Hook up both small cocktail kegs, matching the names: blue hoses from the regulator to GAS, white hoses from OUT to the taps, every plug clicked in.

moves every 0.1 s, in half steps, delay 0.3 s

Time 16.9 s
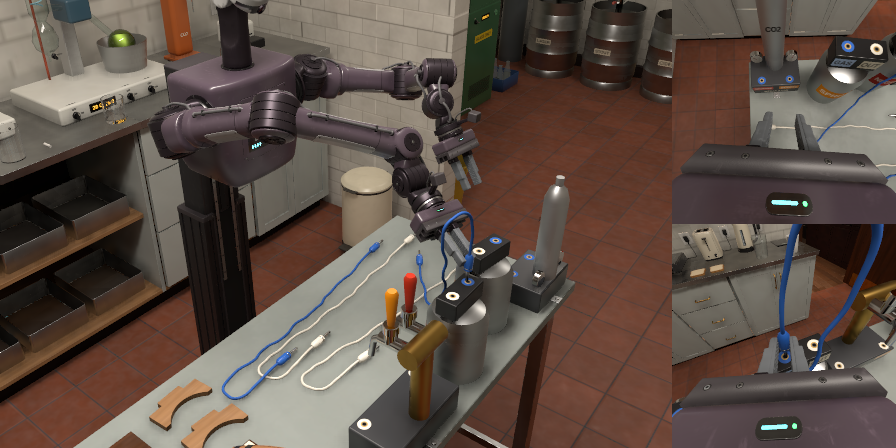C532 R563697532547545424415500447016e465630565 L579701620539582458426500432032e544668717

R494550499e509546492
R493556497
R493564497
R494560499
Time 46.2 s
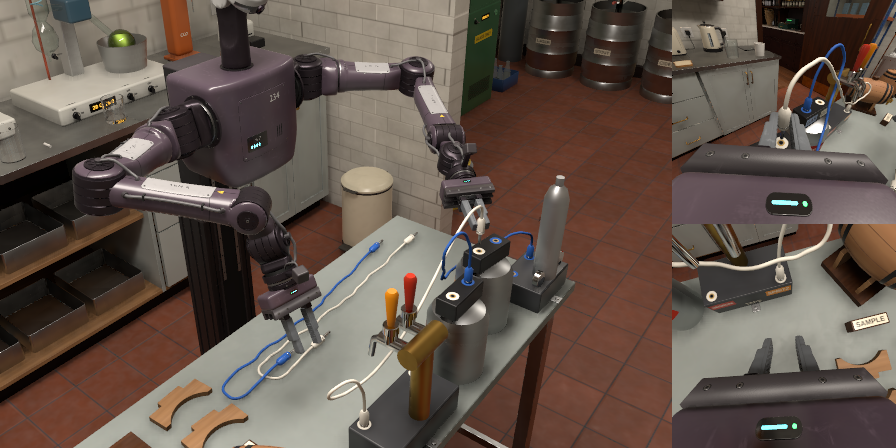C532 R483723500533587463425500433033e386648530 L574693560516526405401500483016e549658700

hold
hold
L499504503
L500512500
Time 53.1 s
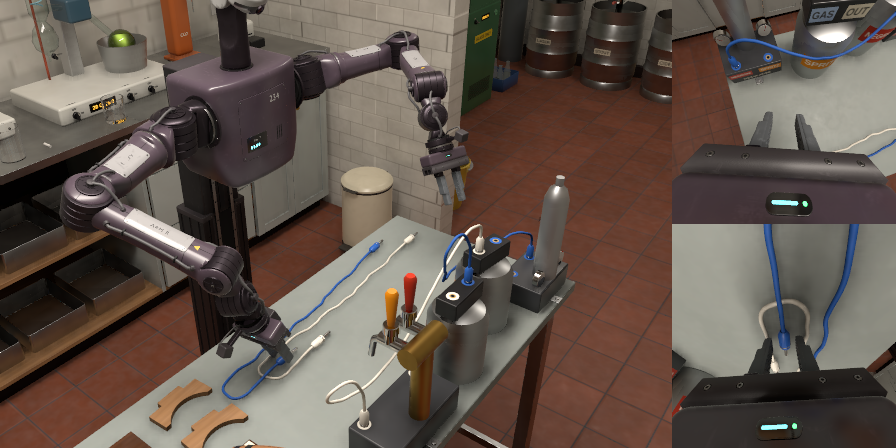C532 R466756529534591523420515558033e378658532 L570712620526586456413500450032e542647724

hold
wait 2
R503480505497496499500
R512460511493490500500
R527450521486484500500
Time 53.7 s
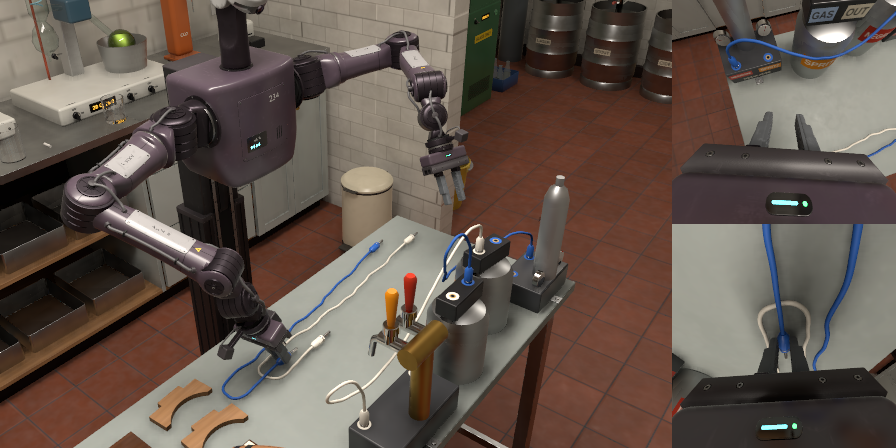C532 R466757529534591523420515558016e378658532 L570712620526586456413500450032e542647724

R546446532478476500500
R567446543469470500500
R582446550464464499500
R589448555464462499500e601476481 L499500503e502502496
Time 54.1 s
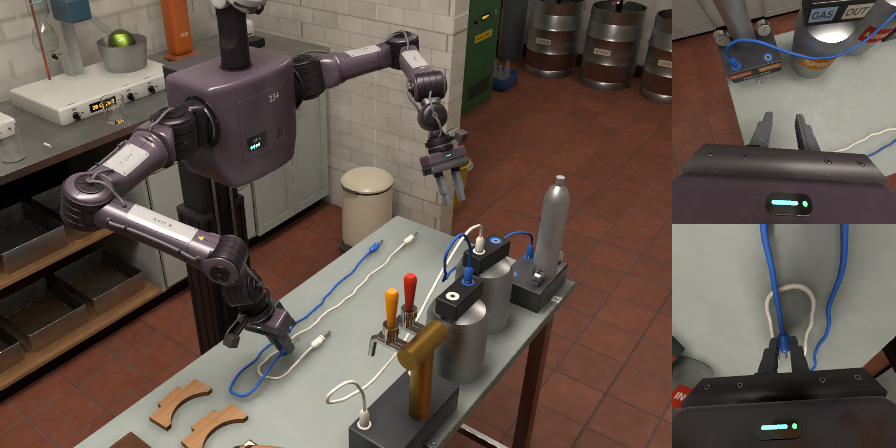C532 R469750532533592520416519551016e378657532 L570712620526586456413501450032e542647724

R594448554465464496500e615474486 Le501496497
R593448553465466496500e612472497
R592446551463468495500e617468509
R594444547464468492500e617466520
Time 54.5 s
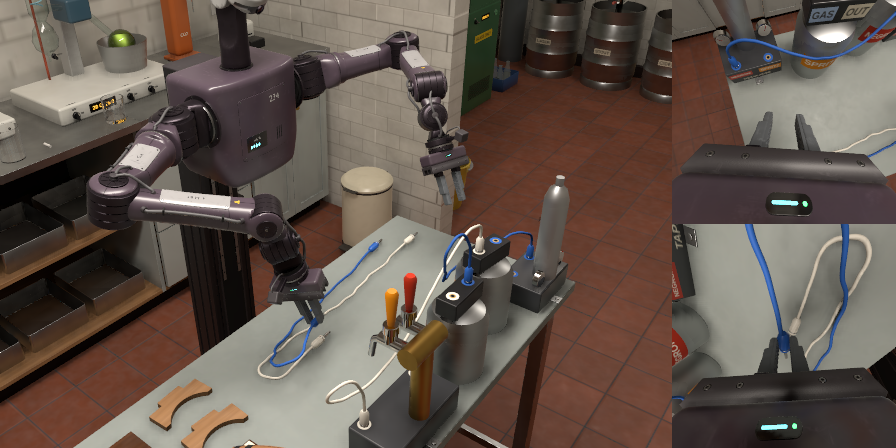C532 R487738542530595504406528521016e395654528 L570712620526586456413501450032e542647724

R596444546465468494500e611468529
R596442546464470492500e608464540
R596440543463470490500e599462548
R597438540465470489500e585462552
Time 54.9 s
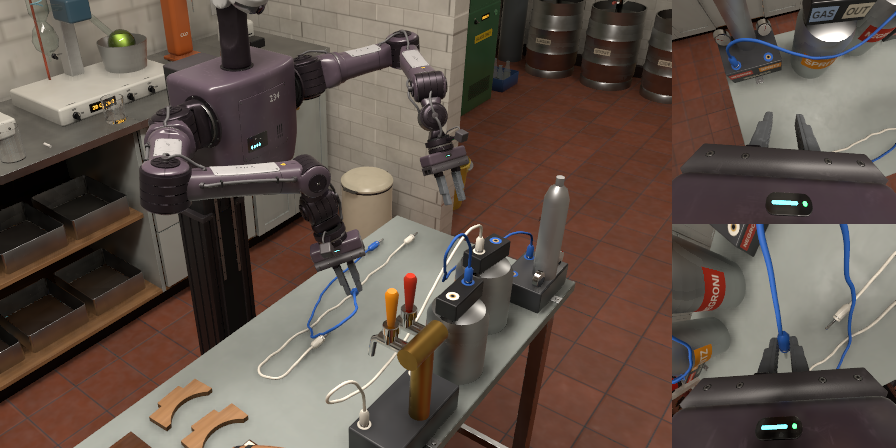C532 R508727552534593486406533488016e420646529 L570712620526586456413500450032e541647724

R596434539465470489500
R594432535464470488500
R597430533463472486500
R599432529462472484500
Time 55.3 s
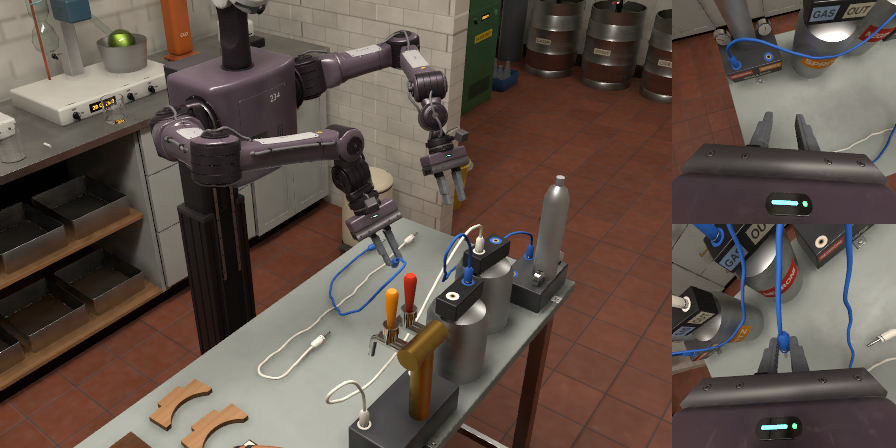C532 R531714562545584471415531458016e442638539 L570712620526586456413500450032e541647724

R600432527462470484500
R598438520462472484500
R594448514460474482500e532486551
R584468506466476484500e527494542
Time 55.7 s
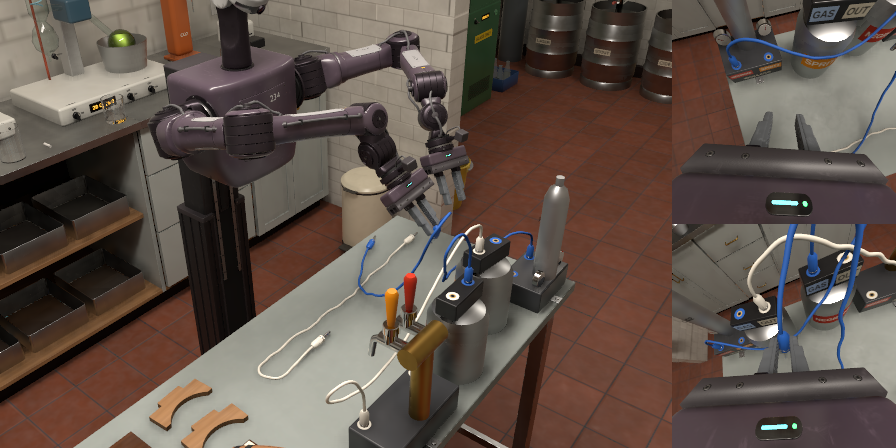C532 R554699569560569460429521432016e456631552 L570712620526586456413500450032e541647724

R570488498474480488500
R548510491483488492500
R529522489492494495500
R514518491
